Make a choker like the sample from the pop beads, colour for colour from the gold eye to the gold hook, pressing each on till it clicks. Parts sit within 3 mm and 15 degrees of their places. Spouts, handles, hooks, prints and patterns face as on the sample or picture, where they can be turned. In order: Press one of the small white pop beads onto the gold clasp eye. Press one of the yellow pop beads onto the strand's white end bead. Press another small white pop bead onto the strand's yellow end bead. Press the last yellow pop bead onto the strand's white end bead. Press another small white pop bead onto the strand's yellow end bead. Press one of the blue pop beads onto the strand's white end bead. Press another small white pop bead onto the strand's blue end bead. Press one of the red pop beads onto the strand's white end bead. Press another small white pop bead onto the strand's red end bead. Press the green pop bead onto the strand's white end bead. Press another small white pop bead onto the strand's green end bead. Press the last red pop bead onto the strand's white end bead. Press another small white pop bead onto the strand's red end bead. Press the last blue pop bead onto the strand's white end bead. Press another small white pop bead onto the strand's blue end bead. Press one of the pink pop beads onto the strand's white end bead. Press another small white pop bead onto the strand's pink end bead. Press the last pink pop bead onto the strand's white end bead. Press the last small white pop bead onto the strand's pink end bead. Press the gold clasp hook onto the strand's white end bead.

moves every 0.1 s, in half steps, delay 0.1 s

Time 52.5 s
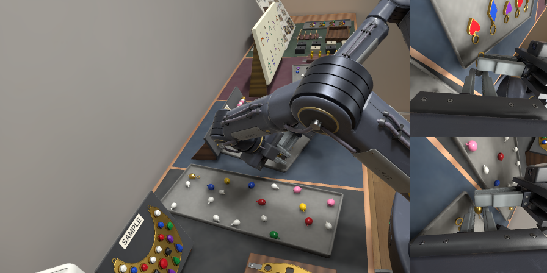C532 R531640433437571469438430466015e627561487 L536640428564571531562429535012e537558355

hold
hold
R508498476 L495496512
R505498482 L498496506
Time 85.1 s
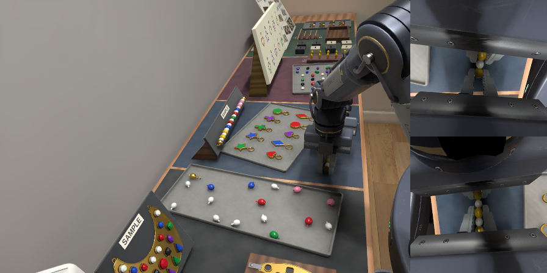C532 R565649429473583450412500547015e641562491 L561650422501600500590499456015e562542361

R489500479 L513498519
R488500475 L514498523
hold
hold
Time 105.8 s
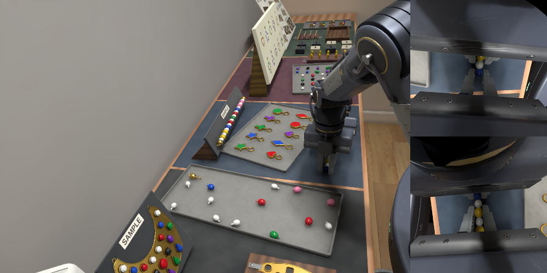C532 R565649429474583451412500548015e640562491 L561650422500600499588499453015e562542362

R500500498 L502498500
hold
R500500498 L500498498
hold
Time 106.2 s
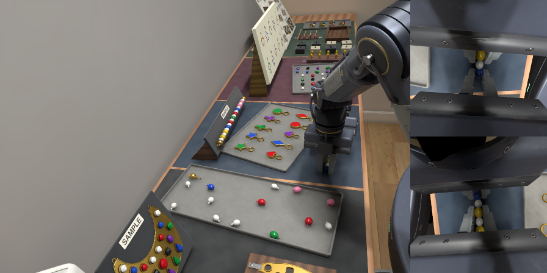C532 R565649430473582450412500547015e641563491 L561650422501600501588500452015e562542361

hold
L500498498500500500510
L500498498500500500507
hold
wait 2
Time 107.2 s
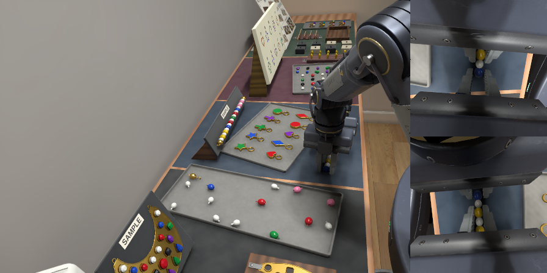C532 R565649430473582450412500547015e641563491 L561650422501600501588500452022e562542360

L493460485500498500500
L481460483500490500500
L469472484500476500500
L451486484500458498500
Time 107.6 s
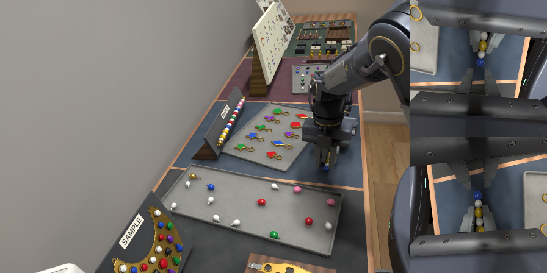C532 R565649430473582450412500547015e641563491 L558643419501600501590500457022e563540355

L433494485500442498500
L417498486500428498500
L415498486500424498500
L415498486500422498500
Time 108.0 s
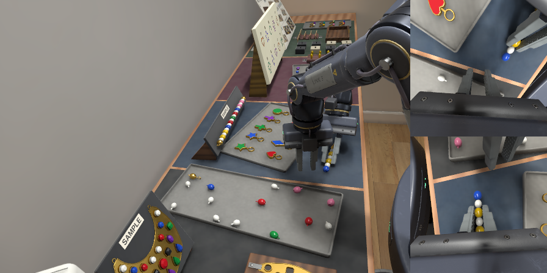C532 R565649430473582450412500547015e641563491 L544641417502600502600498498022e562540352

L415498488500422498500
L415500488500424498500
L413500488500422498500
L415500486500424498500
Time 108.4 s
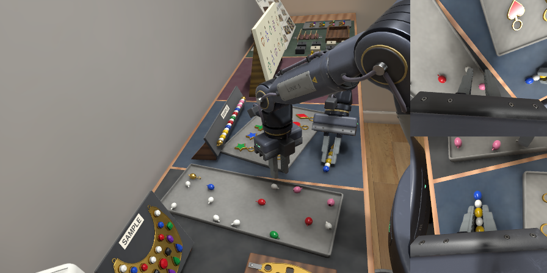C532 R565649430473582450412500547015e641563491 L527641414502600503586497550022e559542354

L413498486500422498500
L417498486500424498500
L413498486498422498500
L417500488498424498500
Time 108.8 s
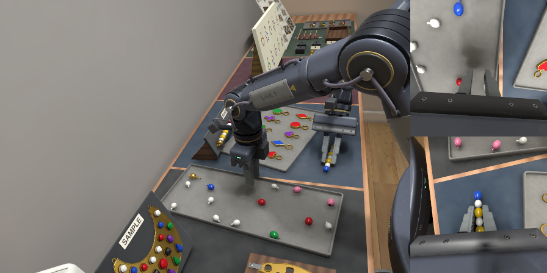C532 R565649430473582450412500547015e641563491 L509641411502600504547495588022e555545357

L413500488500422498500
L415498488500422498500
L413498486500422496500
L415500486498422496500
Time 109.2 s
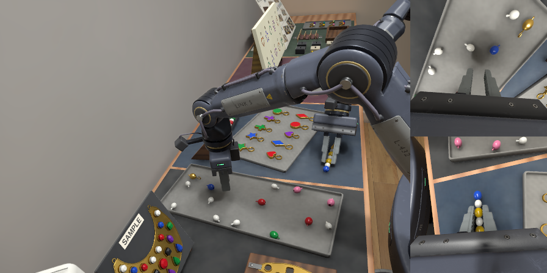C532 R565649430473582450412500547015e641562491 L491641409502600504494496600022e549550363

L415500486498422496500
L417500488500424496500
L415500488500424496500
L421502488498428498500
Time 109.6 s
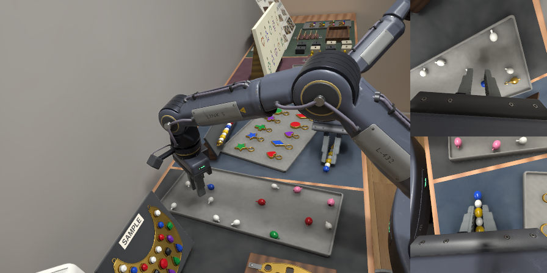C532 R565649430473582450412500547015e641562491 L473641406504600505442498582022e540560369

L429504489498436498500
L447502490500450498500
L468502494500470498500
L486500497500486500500
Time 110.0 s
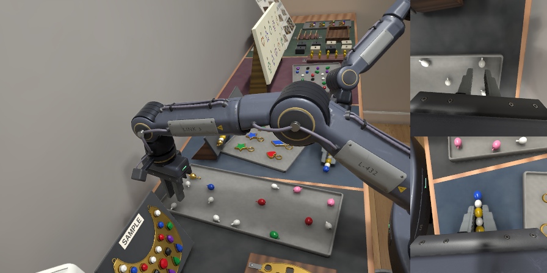C532 R565649430473582450412500547015e641562491 L460642404504600506414500552022e531573372

hold
hold
hold
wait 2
L502506498
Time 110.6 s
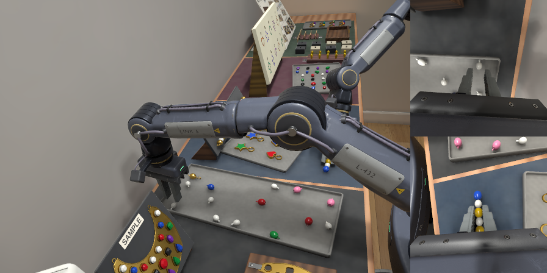C532 R565649429473582450412500547015e641562491 L459642404503600506413500549022e530575372

L500514498
L500526498
L500532498
L502526498
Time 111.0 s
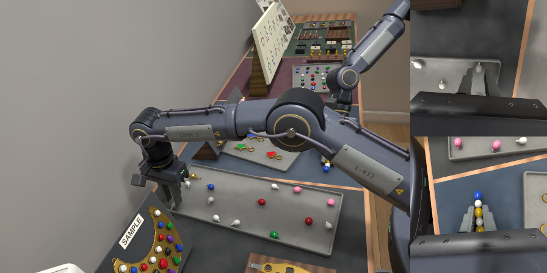C532 R565649429473582450412500547015e641562491 L459646404503600506413500549022e529576372

L502514498
hold
hold
hold
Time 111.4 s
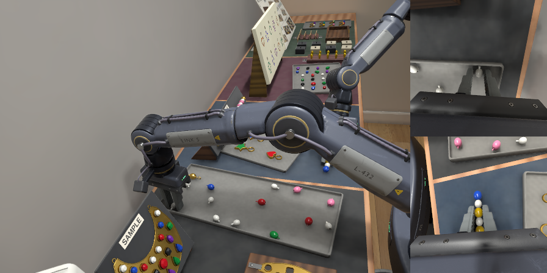C532 R565649429473582450412500547015e641562491 L459649404503600506413500549022e529577372

L500498500500500500478
hold
hold
hold
hold
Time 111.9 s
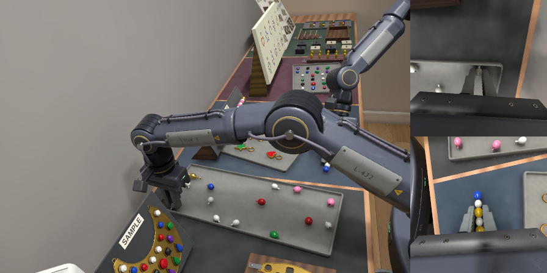C532 R565649429473582450412500547015e641562491 L459649404503600506413500549013e529577372

hold
hold
hold
hold
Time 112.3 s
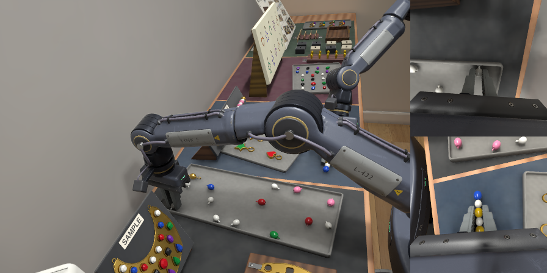C532 R565649429473582450412500547015e641562491 L459649404503600506413500549012e529577372

hold
hold
hold
hold
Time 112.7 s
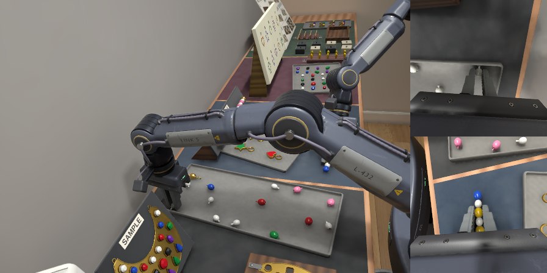C532 R565649429473582450412500547015e641562491 L459649404503600506413500549012e529577372

L502498498
L502490498
L502480498
L504468498500502500500
L508462499500506502500
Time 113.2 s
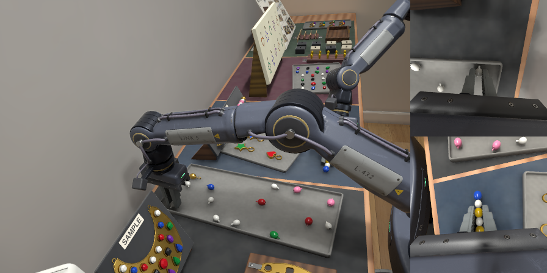C532 R565649429473582450412500547015e641562491 L459647404504600506413500549012e529576372

L524466502502520502500
L542478503502536502500
L562490504500554504500
L572496503500566504500
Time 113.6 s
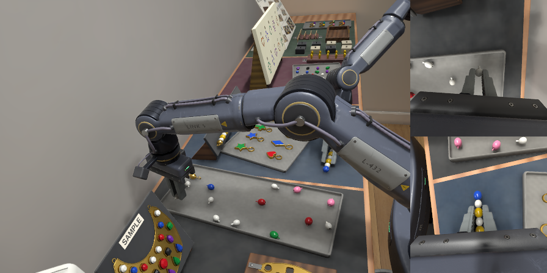C532 R565649429473582450412500547015e641562491 L464641404503600506423499564012e533570371

L580498506500572504500
L582498504500574504500
L584498506500574504500
L582498504502574502500
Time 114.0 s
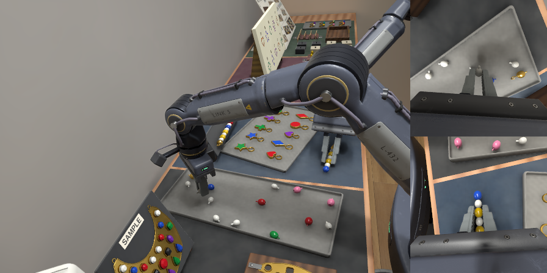C532 R565649429473582450412500547015e641562491 L481641406502600504464497593012e542557367

L582500506502574502500
L582498504500576504500
L582498506500574504500
L580498506500574502500e531474480
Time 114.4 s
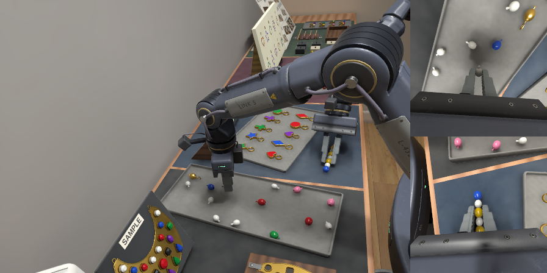C532 R565649429473582450412500547015e641563491 L497641407501600504517496598012e550549361

L580500506500574502500e527476480
L582498506500576502500
L582498504500576502500
L582498504500574502500
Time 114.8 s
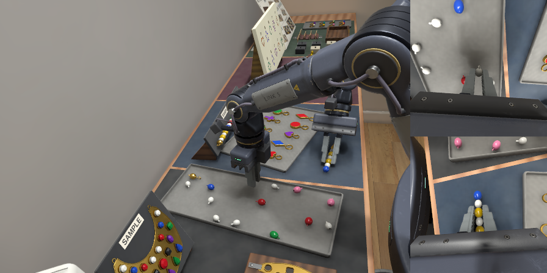C532 R565649429473582450412500547015e641562491 L513641409501600503565497576012e556544356

L582500506500572502500
L582500506498574502500
L582498506498574502500
L582498504500574502500
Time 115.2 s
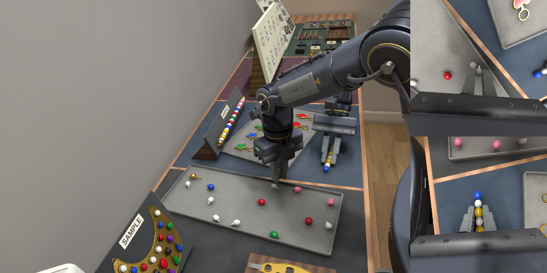C532 R565649429473582450412500547015e641562491 L530642411501600501594499533012e560541352

L580500504500574502500
L582500506500576502500
L578500506498572502500
L574504505498566500500
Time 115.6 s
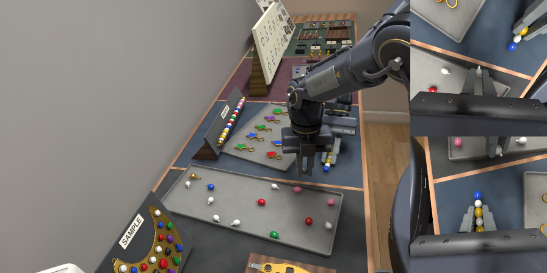C532 R565649429473582450412500547015e641562491 L546642412500600501598501481012e563539349

L558514508498548500500
L541526511500530500500
L525534514500516500500
L515534513
